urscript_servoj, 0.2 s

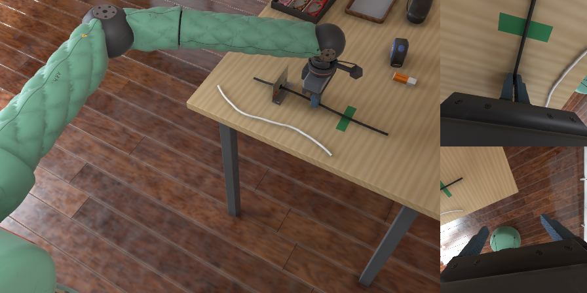R joints 103 54 -91 99 -81 98 -134, 792 -331 1002, 0 0 -100, 0 -100 0, 110. L joints 87 27 -95 79 88 -82 152, 911 80 753, 0 0 -100, -99 -17 0, 6. Torso joints 516. Camera 184 -285 1683, 40 41 -82, 66 -75 -6
servoj([1.7928, 0.9419, -1.5821, 1.7332, -1.4208, 1.7104, -2.3397]) # right
rq_move(0) # right
servoj([1.5161, 0.4648, -1.6661, 1.3769, 1.5372, -1.4355, 2.6567]) # left
rq_move(242) # left
set_torso([0.516])

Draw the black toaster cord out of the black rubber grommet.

servoj([1.7897, 0.9429, -1.5834, 1.7358, -1.4234, 1.7066, -2.3386]) # right
servoj([1.5129, 0.3805, -1.6692, 1.3140, 1.5386, -1.4318, 2.6772]) # left
rq_move(254) # left
set_torso([0.520])
